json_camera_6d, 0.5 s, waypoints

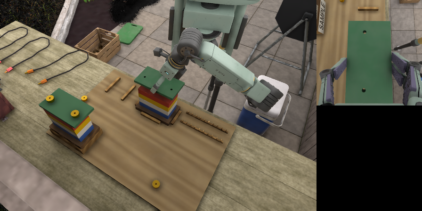R 10 -94 872, -35 38 86, 54 -67 51, 97. Base. Camera 824, 0 -61 -80
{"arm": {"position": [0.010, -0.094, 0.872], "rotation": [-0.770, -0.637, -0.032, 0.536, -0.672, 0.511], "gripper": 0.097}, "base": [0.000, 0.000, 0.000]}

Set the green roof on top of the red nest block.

{"arm": {"position": [0.011, -0.089, 0.880], "rotation": [-0.771, -0.637, -0.031, 0.534, -0.672, 0.512], "gripper": 0.087}, "base": [0.000, 0.000, 0.000]}
